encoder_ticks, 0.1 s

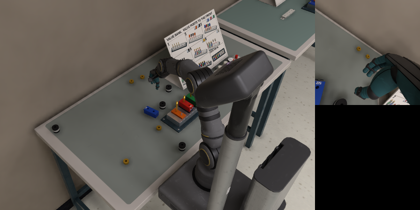R joints 17 26 -5 96 6 23 -4, 556 -180 141, -2 1 -100, 93 -37 -2, 35, tips 13 16 105, 20 63 105, 5 63 105. Torso joints 585. Base. Camera -266 627 1173, 49 -50 -71, -71 -71 0
2246,2343,1991,3140,2113,2305,2001,35,13,16,105,20,63,105,5,63,105,585,0,0,2048

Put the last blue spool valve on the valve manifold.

1851,2413,1638,3167,1958,2333,2551,35,12,15,105,20,63,105,5,63,105,585,0,0,2048
